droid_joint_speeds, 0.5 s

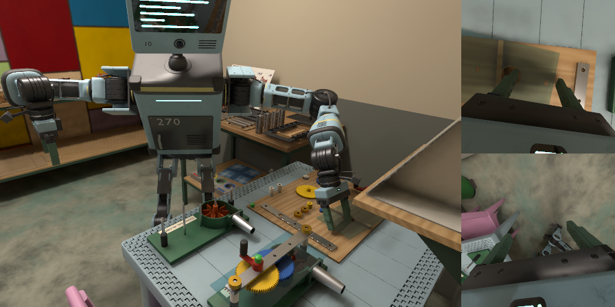R joints 143 81 -100 125 -81 97 -82, 393 -388 932, 1 0 -100, -81 -58 -1, 110. L joints 114 74 -103 96 59 -56 -115, 552 521 753, 39 22 -89, 49 -87 0, 76. Torso joints 338. Base. Camera 1263 96 1308, -91 9 -40, 9 100 2

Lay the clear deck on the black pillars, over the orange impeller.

[0.00, 0.00, 0.00, 0.00, 0.00, 0.00, 0.00, 0.00, 0.00, 0.00, 0.00, 0.00, 0.00, 0.00, 0.00, 0.48, 0.000, 0.000, 0.000, 0.000]
